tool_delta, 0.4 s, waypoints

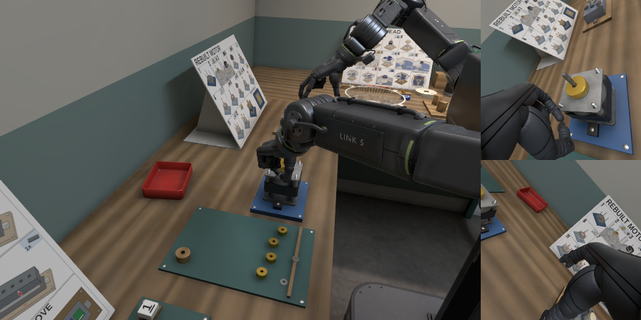R 231 309 862, 0 100 0, -100 0 10, 81, tips 13 -11 103, 20 88 105, 6 90 105, -8 34 56, -18 33 50. L 88 379 567, 0 100 -1, 44 -1 -90, 4, tips 15 -27 90, 15 -48 92, 6 -37 53, -8 -35 48, -18 -35 43. Base. Camera 482, 1 51 86, 100 -2 0

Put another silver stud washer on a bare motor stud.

R500500500500500500500i500501500m500500500r500500500l500500499 L505456499501499475496t501493497i501506497m500500500r500501501l500500500 B500500500
